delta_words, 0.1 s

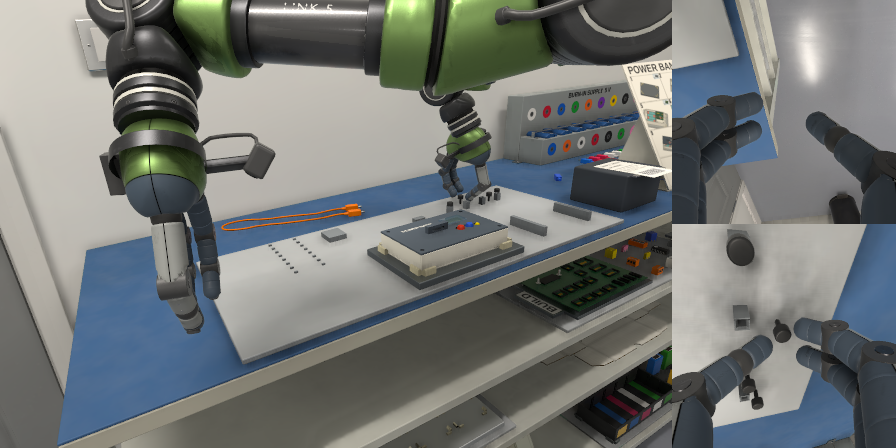R 256 272 850, 5 93 35, -63 -25 74, 16, tips 0 -17 145, 12 16 146, -12 16 146. L -137 181 311, 0 100 0, 20 0 -98, 32, tips 0 25 146, 12 -24 147, -12 -24 147. Base. Camera 308, -3 36 93, 100 7 0

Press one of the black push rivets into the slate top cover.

R down 3 close 1t500501500i500500500m500499500 L right 0 open 1i500499500m500499501 B500500500
